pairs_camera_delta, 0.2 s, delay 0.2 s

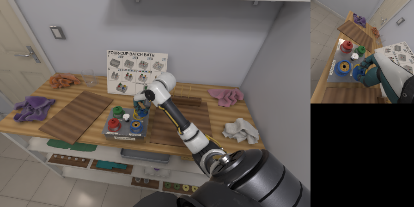R -63 36 713, 0 71 71, -88 -33 33, 12, tips 15 33 124, 24 60 125, 6 60 125, -10 42 56, -22 41 51. Base. Head -37 45. Camera 695, 0 -71 -70

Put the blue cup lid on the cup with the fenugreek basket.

position x=-34 y=+36 z=-23 rotation rx=+0.0 ry=-3.5 rz=-3.5 grip=-12 thumb thumb_x=+0 thumb_y=+12 thumb_z=-3 index index_x=-1 index_y=-7 index_z=-2 middle middle_x=+0 middle_y=-6 middle_z=-2 ring ring_x=-1 ring_y=+1 ring_z=-1 little little_x=+0 little_y=+0 little_z=+0 | base forward=+0 left=+0 turn_left=+0.0
